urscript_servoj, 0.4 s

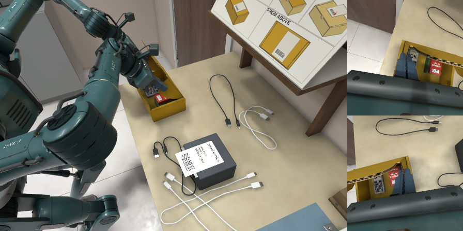R joints 115 28 -107 107 73 -73 85, 533 -81 141, 59 -1 -80, -4 -100 -1, 2. L joints 121 30 -114 108 76 -67 85, 534 101 141, 60 1 -80, 3 -100 2, 2. Torso joints 264. Base. Camera 371 -609 624, 22 62 -75, 91 -42 -8
servoj([2.0137, 0.4879, -1.8706, 1.8624, 1.2815, -1.2672, 1.4834]) # right
rq_move(251) # right
servoj([2.1070, 0.5223, -1.9852, 1.8924, 1.3223, -1.1695, 1.4753]) # left
rq_move(251) # left
set_torso([0.264])
set_base([0.000, 0.000, 0.0000])

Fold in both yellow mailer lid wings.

servoj([1.9879, 0.4905, -1.9977, 2.1163, 0.8314, -1.3118, 1.8608]) # right
rq_move(254) # right
servoj([2.0650, 0.5313, -2.0822, 2.1486, 0.8324, -1.2396, 1.8854]) # left
rq_move(255) # left
set_base([0.000, 0.000, -0.0001])
